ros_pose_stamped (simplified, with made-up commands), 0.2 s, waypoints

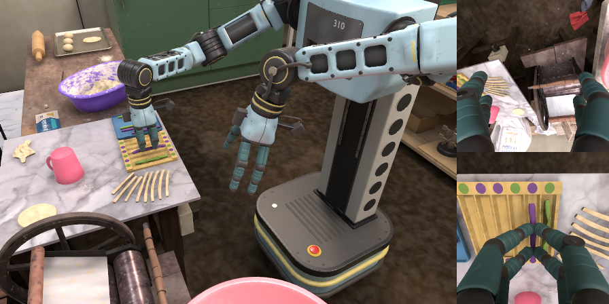R 571 -191 654, 0 0 -100, 8 100 0, 0, tips 19 -6 133, 19 8 133, -19 7 133, -19 -7 133. L 471 172 800, 31 -13 -94, 38 92 0, 112, tips 19 66 131, 19 -66 131, -19 -66 131, -19 66 131. Base. Camera 749 654 1259, -37 -70 -61, -88 47 -1
right_pose: {position: {x: 0.5706, y: -0.1913, z: 0.6539}, orientation: {x: 0.041, y: 0.999, z: 0.001, w: 0.002}}
right_gripper: {position: 0.0000}
right_thumb: {thumb_x: 0.0185, thumb_y: -0.0059, thumb_z: 0.1327}
right_index: {index_x: 0.0186, index_y: 0.0079, index_z: 0.1334}
right_middle: {middle_x: -0.0186, middle_y: 0.0073, middle_z: 0.1326}
right_ring: {ring_x: -0.0186, ring_y: -0.0069, ring_z: 0.1327}
left_pose: {position: {x: 0.4706, y: 0.1719, z: 0.8004}, orientation: {x: 0.192, y: 0.966, z: -0.033, w: 0.169}}
left_gripper: {position: 0.1117}
left_thumb: {thumb_x: 0.0186, thumb_y: 0.0660, thumb_z: 0.1311}
left_index: {index_x: 0.0186, index_y: -0.0661, index_z: 0.1310}
left_middle: {middle_x: -0.0186, middle_y: -0.0661, middle_z: 0.1310}
left_ring: {ring_x: -0.0186, ring_y: 0.0660, ring_z: 0.1311}
base: {forward: 0.0000, left: 0.0000, turn_left: 0.000}

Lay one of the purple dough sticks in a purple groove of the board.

right_pose: {position: {x: 0.5705, y: -0.1910, z: 0.6531}, orientation: {x: 0.041, y: 0.999, z: 0.000, w: 0.001}}
right_thumb: {thumb_x: 0.0185, thumb_y: 0.0003, thumb_z: 0.1299}
right_index: {index_x: 0.0186, index_y: -0.0019, index_z: 0.1295}
right_middle: {middle_x: -0.0186, middle_y: 0.0005, middle_z: 0.1303}
right_ring: {ring_x: -0.0186, ring_y: -0.0004, ring_z: 0.1298}
left_pose: {position: {x: 0.4706, y: 0.1719, z: 0.8004}, orientation: {x: 0.192, y: 0.966, z: -0.033, w: 0.168}}
